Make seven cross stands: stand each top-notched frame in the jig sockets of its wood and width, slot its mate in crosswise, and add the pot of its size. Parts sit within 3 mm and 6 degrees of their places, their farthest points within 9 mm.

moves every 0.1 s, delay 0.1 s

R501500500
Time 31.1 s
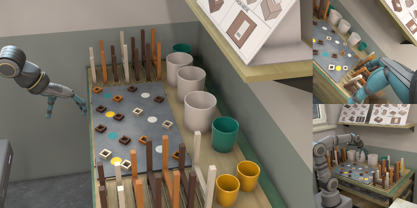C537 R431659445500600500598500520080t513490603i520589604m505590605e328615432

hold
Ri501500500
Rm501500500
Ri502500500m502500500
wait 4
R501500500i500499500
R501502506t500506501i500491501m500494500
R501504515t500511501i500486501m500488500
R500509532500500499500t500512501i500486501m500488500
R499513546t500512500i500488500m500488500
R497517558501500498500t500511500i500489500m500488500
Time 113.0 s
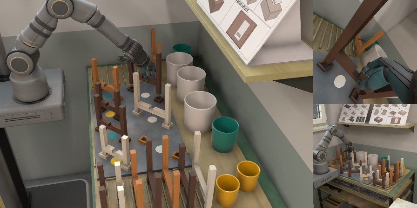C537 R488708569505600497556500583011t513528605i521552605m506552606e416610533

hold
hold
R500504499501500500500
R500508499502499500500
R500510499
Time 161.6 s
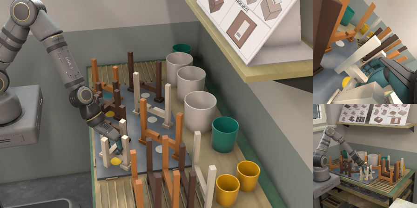C537 R459714467500600503582502443025t512521605i520559605m505558606e394607509

R500466499i500501500
R500458499500498500500
R500457498500496502500i500499500
R499465500501493504500
R498477502501490506500i500498500
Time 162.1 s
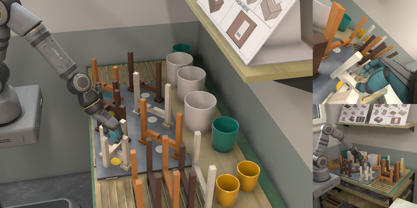C537 R458698466499600503584502445025t512521605i520560605m505558606e379598492

R498487503502488507500
R498493502502487507500
R498495502502487507500
R498496502502486507500
R498497502502486507500
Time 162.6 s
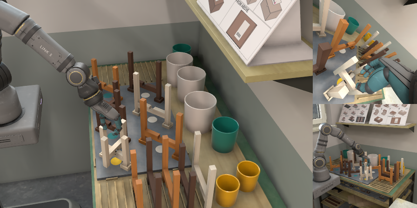C537 R457693467489599505591511459024t512521605i520558605m505558606e376597488

R498498502502487507500
R498502501502487507500
R497506501502487507500
R497515501502487507500
R498523502501488506500
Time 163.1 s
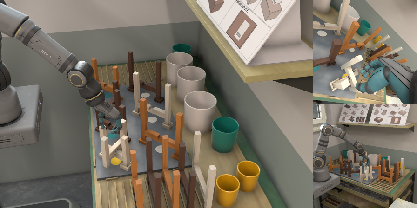C537 R456693468478597504595522479024t512521605i520558605m505558606e377598484

R499531502501491505500
R500534501500494503500
R499530500500497502500
R499521500
R500511500
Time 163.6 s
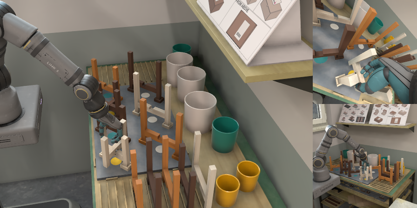C537 R455705469471596502595529492024t512521605i520558605m505558606e384602479

hold
hold
hold
R500502500
R501504500
R501506501
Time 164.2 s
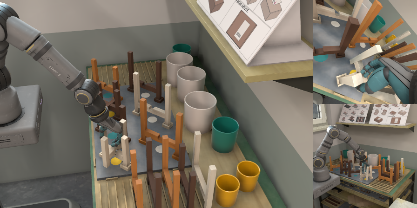C537 R454708469471596502595529492024t512521605i520558605m505558606e386603478

R501507501
R500509501
R500510501
R500510501
R499510501i501504501m500501500
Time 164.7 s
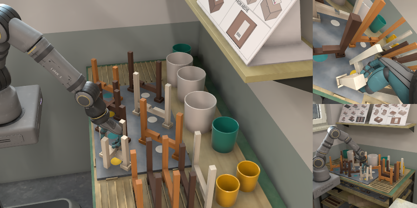C537 R455711469471596502595529492022t512521605i519555604m505557605e388604478

R499508500501500501500i501505501
Ri501506502m500502500
R500504500i501507502m500503501
hold
Ri501508502
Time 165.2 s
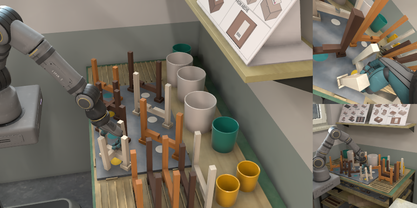C537 R455712469471596502595529493022t512521605i520555605m505556604e389605477

Rm500503501
Ri501508501
Ri501509501m500503501
R500503499
R501505499m500503502
R501508499i502509501
